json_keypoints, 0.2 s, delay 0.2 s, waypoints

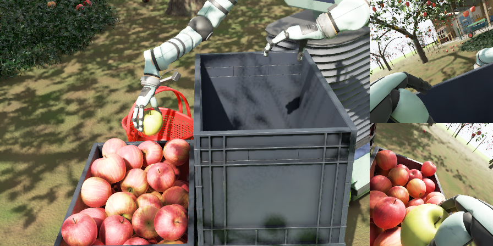R 703 -167 431, -7 18 -98, 98 20 -3, 79, tips 13 -8 104, 18 87 105, 3 80 105. L 519 207 699, 8 -50 -86, -87 39 -31, 81, tips 13 10 103, 18 -89 104, 3 -89 105. Camera 1450 1022 1104, -54 -72 -44, -79 61 -5
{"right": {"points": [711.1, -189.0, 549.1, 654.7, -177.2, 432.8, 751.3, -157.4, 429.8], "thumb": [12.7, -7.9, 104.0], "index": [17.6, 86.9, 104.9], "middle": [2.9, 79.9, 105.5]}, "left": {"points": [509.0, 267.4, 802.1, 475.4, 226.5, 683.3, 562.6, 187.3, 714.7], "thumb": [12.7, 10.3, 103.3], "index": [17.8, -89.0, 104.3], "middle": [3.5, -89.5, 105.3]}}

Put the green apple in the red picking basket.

{"right": {"points": [663.1, -256.6, 569.5, 611.1, -250.0, 454.0, 692.9, -241.7, 447.1], "thumb": [11.9, 11.3, 106.8], "index": [16.8, 74.2, 107.6], "middle": [3.6, 71.4, 105.4]}, "left": {"points": [508.7, 266.8, 802.0, 475.3, 226.1, 683.0, 563.0, 187.7, 714.1]}}
